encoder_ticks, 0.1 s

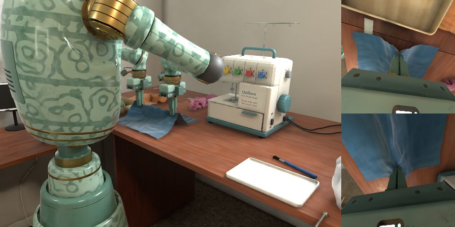R joints 69 15 -86 97 97 -110 14, 414 -18 67, 1 -1 -100, 98 21 1, 2. L joints 67 47 -86 121 93 -102 29, 371 182 66, 0 0 -100, 98 22 1, 2. Torso joints 317. Base. Camera -243 -908 416, 56 77 -31, 81 -59 0
2833,2222,1073,3154,3152,794,2209,2,2805,2582,1066,3425,3107,886,2378,2,317,0,0,2048

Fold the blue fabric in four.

2886,2220,1081,3167,3223,763,2236,4,2862,2590,1074,3445,3187,847,2399,4,317,0,0,2048
